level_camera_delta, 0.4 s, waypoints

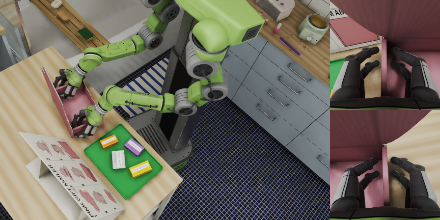R -314 1276 842, -61 71 -35, -50 -1 87, 26, tips 18 -22 146, 18 20 146, -18 20 146, -18 -22 145. L -200 1276 644, -61 71 -35, -50 0 87, 26, tips 19 21 146, 18 -21 146, -18 -21 146, -18 22 145. Base. Camera 2157, 13 84 52, 99 -15 0

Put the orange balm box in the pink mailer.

R500499500500500500504t500499500i500503501m500503501r500499500 L499499500500500501505t499502501i500498501m500498501r500502501 B500500500
